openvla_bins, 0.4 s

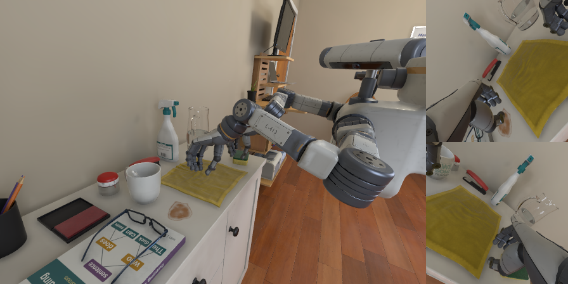R 97 51 815, -9 93 35, -87 -25 43, 28, tips 15 25 124, 21 68 126, 4 68 125, -12 69 122, -27 71 109. L -27 83 616, -24 96 16, 74 29 -60, 19, tips 16 -32 123, 21 -65 124, 4 -67 125, -13 -69 121, -28 -71 109. Camera 396, 5 -94 -34

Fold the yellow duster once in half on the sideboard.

127 146 132 130 128 129 75 128 128 128 128 128 128 128 128 128 128 128 128 128 128 128 143 161 141 164 146 109 73 128 128 128 128 128 128 128 128 128 128 128 128 128 128 128
